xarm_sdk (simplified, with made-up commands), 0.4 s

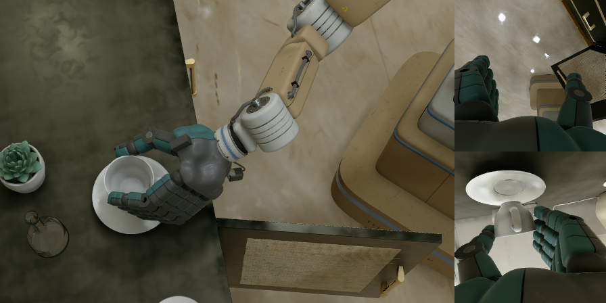R 712 -463 421, 72 -53 -46, 65 74 17, 77, tips 0 -85 177, 43 18 187, 14 18 187, -14 18 187, -43 18 187. L 676 241 325, 0 0 -100, 0 -100 0, 156, tips 0 97 180, 43 -93 183, 14 -93 183, -14 -93 183, -43 -93 183. Camera 960 -128 1653, -30 -19 -93, -56 83 1
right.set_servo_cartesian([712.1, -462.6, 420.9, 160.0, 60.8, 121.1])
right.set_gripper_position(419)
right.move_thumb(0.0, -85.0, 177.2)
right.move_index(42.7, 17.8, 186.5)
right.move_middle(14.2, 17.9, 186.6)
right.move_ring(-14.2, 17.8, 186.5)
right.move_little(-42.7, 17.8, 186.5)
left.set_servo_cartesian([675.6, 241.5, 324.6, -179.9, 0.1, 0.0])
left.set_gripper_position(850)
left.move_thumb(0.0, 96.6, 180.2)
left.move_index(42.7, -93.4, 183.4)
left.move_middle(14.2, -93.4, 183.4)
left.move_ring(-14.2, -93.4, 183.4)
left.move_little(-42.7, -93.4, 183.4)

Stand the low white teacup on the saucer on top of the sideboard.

right.set_servo_cartesian([712.2, -462.5, 415.5, 160.1, 60.8, 121.2])
right.set_gripper_position(340)
right.move_thumb(0.0, -67.3, 180.8)
right.move_index(42.7, 8.4, 183.3)
right.move_middle(14.2, 8.5, 183.4)
right.move_ring(-14.2, 8.4, 183.3)
right.move_little(-42.7, 8.4, 183.3)
left.set_servo_cartesian([675.7, 241.3, 324.6, -179.9, 0.2, 0.0])
